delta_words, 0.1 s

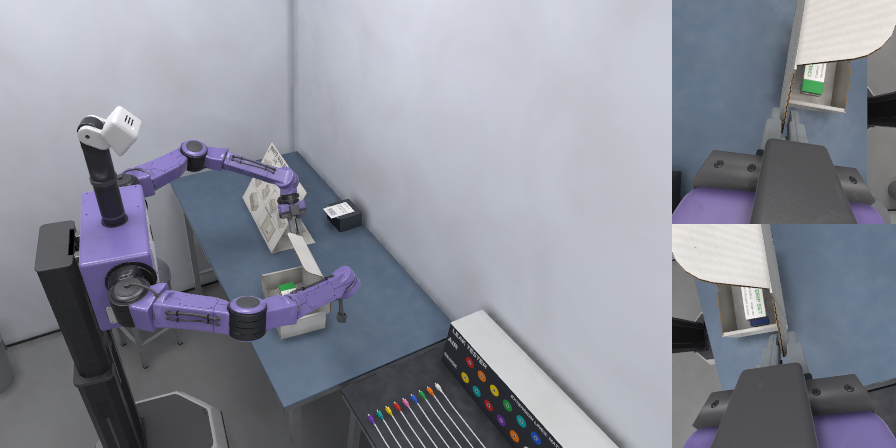R 32 1226 1196, -17 84 52, 93 -3 36, 14. L -89 1226 1508, 22 84 -50, -93 3 -36, 13. Base. Camera 2222, 3 61 79, 100 -4 0

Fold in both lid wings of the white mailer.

R right 0 tipaway 0 close 4 L up 1 close 4 B500500500
